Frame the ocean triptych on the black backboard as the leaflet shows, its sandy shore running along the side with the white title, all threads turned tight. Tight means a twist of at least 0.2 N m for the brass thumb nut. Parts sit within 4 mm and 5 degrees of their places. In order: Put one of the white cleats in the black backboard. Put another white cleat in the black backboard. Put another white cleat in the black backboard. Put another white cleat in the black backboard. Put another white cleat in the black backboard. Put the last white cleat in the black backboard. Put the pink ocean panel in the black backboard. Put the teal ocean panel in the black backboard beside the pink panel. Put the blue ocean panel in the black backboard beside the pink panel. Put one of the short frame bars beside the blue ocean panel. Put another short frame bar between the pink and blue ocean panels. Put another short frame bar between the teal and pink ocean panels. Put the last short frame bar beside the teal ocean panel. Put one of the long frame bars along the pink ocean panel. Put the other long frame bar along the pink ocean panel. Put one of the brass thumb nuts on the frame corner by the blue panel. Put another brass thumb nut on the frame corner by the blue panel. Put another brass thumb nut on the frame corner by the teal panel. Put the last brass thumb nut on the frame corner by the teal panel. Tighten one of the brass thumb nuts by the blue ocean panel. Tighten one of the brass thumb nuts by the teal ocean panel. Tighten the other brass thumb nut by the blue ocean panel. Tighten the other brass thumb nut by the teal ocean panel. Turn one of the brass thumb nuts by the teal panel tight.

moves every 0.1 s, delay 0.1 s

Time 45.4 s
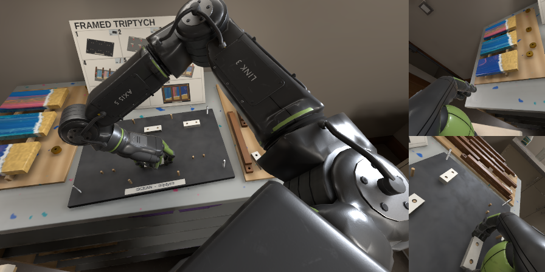C550 R463618327499600501598501521053t514513625i524580626m507580625r490543556l478542551e500537341 L379572266500600500566500425096t515512623i521394624m504394625r487393622l472396602e379550178 E459550

Rt500495500i500505500m500505500
Rt500493500i500506500m500507500r500498504l501498502
Rt500495500i500504500m500508500r500499504l501497503
Rt501498500r500498507l500498505
Rm500504501l500499504
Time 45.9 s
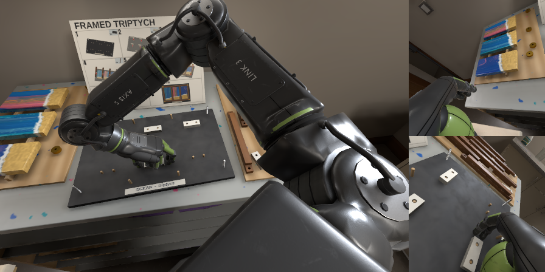C550 R463618327499600501598501521067t514506625i524587626m507588625r490541559l479539553e500537341 L379572266500600500566500425096t515512623i521394624m504394625r487393622l472396602e379550178 E459550

R501495500r500500504
R502488500t500501500r500500502l501500502
R504476501500499500500m500498500r500500502
R507467506500497500500m500496500r500500502l500500502
R519466519500491500500r500500502
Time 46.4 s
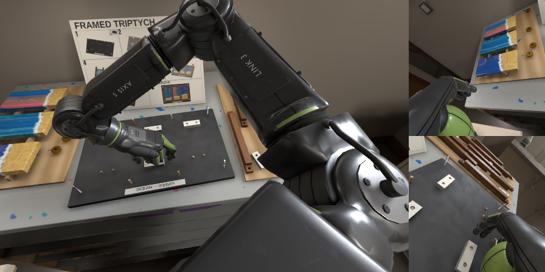C550 R464611327499600501597501522067t515507625i524587626m507590626r490541565l479539558e502534341 L379572266500600500566500425096t515512623i521394624m504394625r487393622l472396602e379550178 E459550

R531472531500485500500l500500502
R539484540500482499500
R542494543500480499500e553494511
R542499543500479499500e555497508
R542499543500479499500e559501505
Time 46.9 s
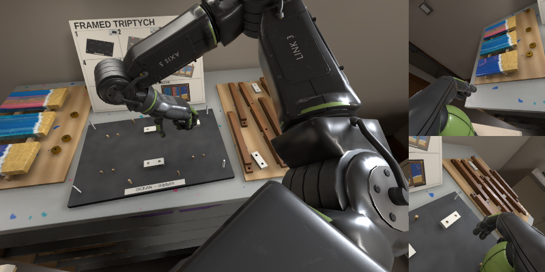C550 R482602346499600500586501551065t515507625i524587626m507587626r490541566l479539560e525526347 L379572266500600500566500425096t515512623i521394624m504394625r487393622l472396602e379550177 E459550

R542500543501479500500e562506501
R543500544501478500500e565510496
R543500544500478500500e566518492
R542500543500479500500t500499500e566530488
R542500543501479500500e564539483
